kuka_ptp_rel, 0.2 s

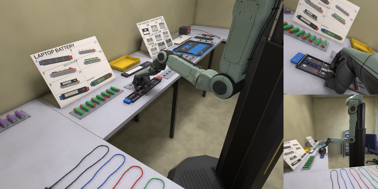R joints 62 -3 101 17 -64 -9, 376 -366 767, 15 14 -98, 63 -78 -1, 7, tips 22 37 129, 25 72 130, 8 53 80, -13 50 71. Torso joints 673. Base. Camera 509 555 1334, -13 -84 -54, -99 16 -2

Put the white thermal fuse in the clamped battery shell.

PTP_REL {A1 0.03, A2 -0.03, A3 0.27, A4 -0.02, A5 -0.25, A6 0.05}
GRIP(10.2)
SET_thumb({thumb_x 0.0, thumb_y 1.9, thumb_z -0.1})
SET_index({index_x 0.0, index_y 1.3, index_z -0.3})
SET_middle({middle_x 0.0, middle_y -0.8, middle_z 3.9})
SET_ring({ring_x 0.1, ring_y -0.3, ring_z 3.3})
